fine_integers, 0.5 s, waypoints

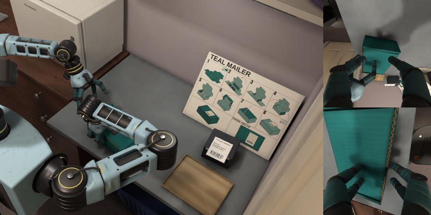R 417 -43 70, 32 2 -95, -94 8 -32, 62, tips 18 -39 131, 19 39 131, -19 38 131, -19 -39 131. L 463 58 148, 2 -48 -87, 100 4 0, 46, tips 18 31 131, 19 -31 131, -19 -90 117, -19 63 132. Base. Camera -191 -603 1139, 59 32 -74, 55 -83 9
41734,-4348,6999,-19554,21032,-3005,6206,1833,-3909,13088,1857,3917,13139,-1857,3849,13090,-1857,-3902,13097,46292,5773,14763,18948,19718,-4874,4574,1841,3110,13100,1857,-3084,13074,-1857,-8991,11655,-1857,6276,13168,0,0,0

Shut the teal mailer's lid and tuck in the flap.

41893,-5017,10301,-19589,21072,-2856,3797,1833,-2736,13090,1857,2733,13044,-1857,2651,13079,-1857,-2714,13096,47236,5094,14510,19701,19722,-4480,6083,1841,3910,12100,1857,-3884,12074,-1857,-6092,13055,-1857,5786,13064,-21,-73,2
